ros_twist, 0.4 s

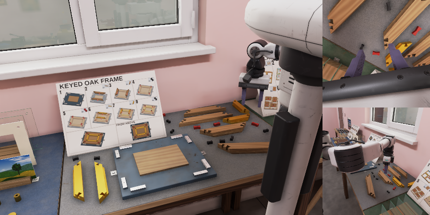R 646 -143 149, 0 0 -100, 65 76 0, 52. Base. Camera -177 466 613, 87 -23 -44, -28 -96 -5

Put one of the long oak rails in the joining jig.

twist: {linear: {x: 0.143, y: 0.098, z: -0.075}, angular: {x: 0.00, y: 0.00, z: -0.70}}
gripper: {position: 0.052}
cmd_vel: {linear: {x: 0.000, y: 0.000}, angular: {z: 0.000}}
